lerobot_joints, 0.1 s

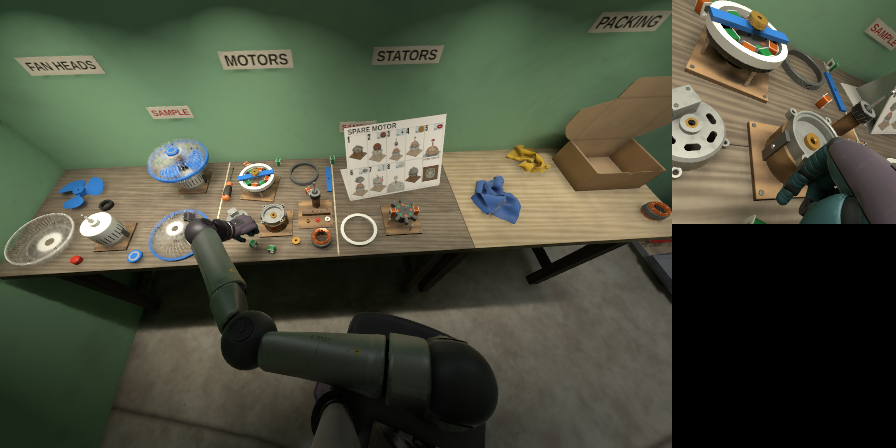R joints -99 97 -78 42 48 65 80, 306 627 85, 0 0 -100, 98 -17 0, 14, tips 15 27 124, 15 67 126, 7 44 74, -10 40 66, -22 39 60. Torso joints 823. Base. Camera 5 181 873, 49 17 -85, 33 -94 0
{"j1.pos": -99.1, "j2.pos": 96.9, "j3.pos": -77.6, "j4.pos": 42.2, "j5.pos": 48.2, "j6.pos": 65.0, "j7.pos": 79.6, "grip.pos": 15, "thumb_x.pos": 15.3, "thumb_y.pos": 26.6, "thumb_z.pos": 124.3, "index_x.pos": 15.3, "index_y.pos": 67.3, "index_z.pos": 125.8, "middle_x.pos": 6.5, "middle_y.pos": 43.9, "middle_z.pos": 73.8, "ring_x.pos": -10.2, "ring_y.pos": 40.0, "ring_z.pos": 65.7, "little_x.pos": -21.7, "little_y.pos": 39.2, "little_z.pos": 59.6, "t1.pos": 822.9, "forward.pos": 0.0, "left.pos": 0.0, "turn_left.pos": 0.0}

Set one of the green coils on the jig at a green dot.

{"j1.pos": -99.5, "j2.pos": 99.4, "j3.pos": -77.7, "j4.pos": 42.6, "j5.pos": 49.9, "j6.pos": 62.1, "j7.pos": 78.3, "grip.pos": 22, "thumb_x.pos": 15.3, "thumb_y.pos": 21.7, "thumb_z.pos": 124.3, "index_x.pos": 15.4, "index_y.pos": 72.1, "index_z.pos": 125.8, "middle_x.pos": 6.5, "middle_y.pos": 44.0, "middle_z.pos": 73.7, "ring_x.pos": -10.2, "ring_y.pos": 40.0, "ring_z.pos": 65.8, "little_x.pos": -21.5, "little_y.pos": 39.0, "little_z.pos": 59.6, "t1.pos": 823.7, "forward.pos": 0.0, "left.pos": 0.0, "turn_left.pos": 0.0}
